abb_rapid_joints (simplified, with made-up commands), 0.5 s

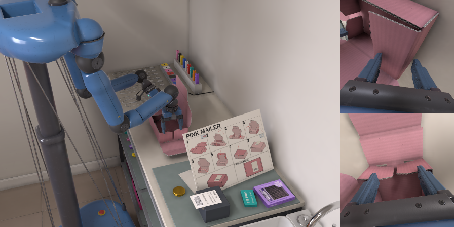R joints -15 9 95 0 -104 -68, 479 -109 82, 0 0 -100, -99 13 0, 84. L joints 0 1 96 33 -75 -4, 520 98 83, 36 -52 -77, 13 85 -51, 65. Torso joints 831. Base. Camera -220 -1601 1238, 35 76 -54, 90 -43 -2
T_ROB_R: MoveAbsJ [-14.8,9.5,94.6,0.3,-103.9,-67.5], v10, fine, tool0;
T_ROB_R: g_MoveTo 84.4;
T_ROB_L: MoveAbsJ [-0.3,0.9,96.3,32.6,-74.9,-3.8], v10, fine, tool0;
T_ROB_L: g_MoveTo 65.0;
Set_torso [830.7];
Set_base [0.0,0.0,0.0];

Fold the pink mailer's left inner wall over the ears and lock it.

T_ROB_R: MoveAbsJ [-14.7,9.3,93.2,0.1,-102.5,-67.7], v20, fine, tool0;
T_ROB_R: g_MoveTo 85.0;
T_ROB_L: MoveAbsJ [-15.2,-2.6,97.0,-1.7,-61.8,7.4], v300, fine, tool0;
Set_torso [829.9];
Set_base [-0.1,0.2,0.0];
